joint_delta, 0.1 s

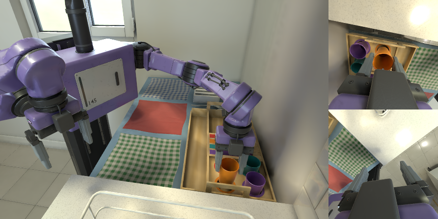R joints 155 70 54 129 -16 -123 97, 348 -260 1067, 0 0 -100, 0 -100 0, 94. L joints 84 9 110 55 -64 -120 24, 629 46 941, 4 -8 -100, -86 -50 0, 53. Torso joints 692. Base. Camera 764 -383 1405, -56 63 -54, 76 65 -2

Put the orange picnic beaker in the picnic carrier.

L489509495515492512498496 B500500500
